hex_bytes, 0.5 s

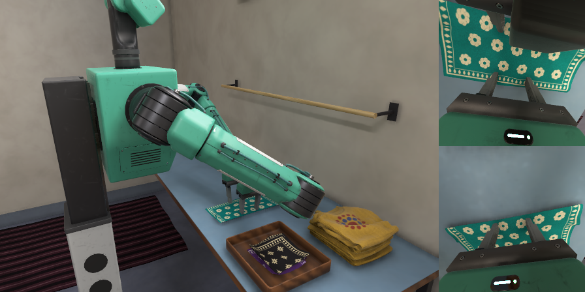R 107 618 1055, -6 99 11, -89 -1 -45, 61. L 61 618 1143, 5 99 -12, -89 -1 -46, 61. Base. Camera 637, -1 31 95, 100 3 0

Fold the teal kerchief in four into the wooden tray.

8167FD8518008008007927F08008528067E5801792800800800
